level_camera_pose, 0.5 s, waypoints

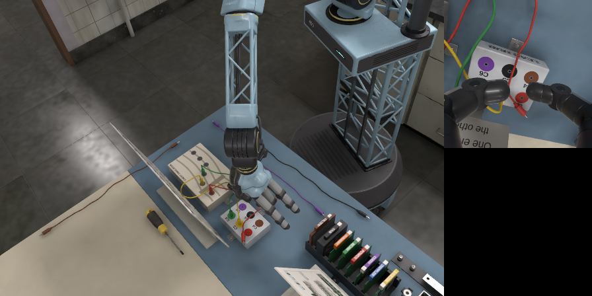R -42 1050 645, 3 100 -3, 83 -5 -56, 17, tips 0 -21 158, 30 125 157, 0 19 160, -30 124 157. Base. Camera 1157, -10 77 63, 99 13 0
R490763411503600497583495444017t500500500i500500500m500500500r500500500 B500500500

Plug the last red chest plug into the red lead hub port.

R490778411504600497577495437017t500499501
